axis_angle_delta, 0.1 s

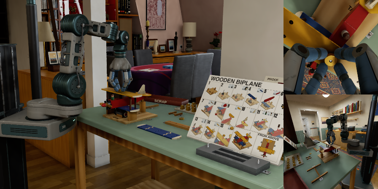R 375 252 168, 0 0 -100, 71 -70 0, 26, tips 0 -22 157, 23 0 157, 0 23 157, -22 0 157. Base. Camera 850 -1364 470, -21 96 -20, 98 22 0

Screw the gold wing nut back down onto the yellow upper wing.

position: 0.0 0.0 0.0; rotation: 0.00 0.00 1.00 28.6; gripper: 2.6; thumb: 0.0 -0.1 0.0; index: -0.1 0.0 0.0; middle: 0.0 -0.1 0.0; ring: -0.1 0.0 0.0
base: 0.0 0.0 0.0
